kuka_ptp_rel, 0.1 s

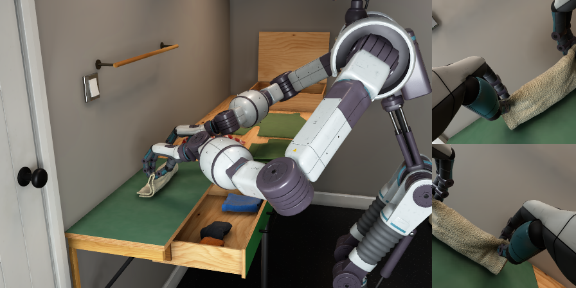R joints 79 36 -86 107 -8 -62 86, 772 -9 870, 50 8 -86, 85 13 51, 1, tips 23 48 152, 29 71 154, 6 68 155. L joints 54 49 -53 110 -4 -45 65, 773 190 867, 51 -7 -86, -85 14 -51, 1, tips 21 -47 152, 29 -69 155, 6 -67 153. Torso joints 488. Base. Camera 105 1658 1491, 27 -91 -31, -96 -28 -2

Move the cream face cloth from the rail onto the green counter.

R: PTP_REL {A1 -0.87, A2 0.27, A3 -0.43, A4 0.62, A5 -2.25, A6 -0.31, A7 1.26}
R: GRIP(0.0)
L: PTP_REL {A1 -1.49, A2 0.09, A3 0.47, A4 0.60, A5 -2.10, A6 0.22, A7 0.98}
L: GRIP(0.0)
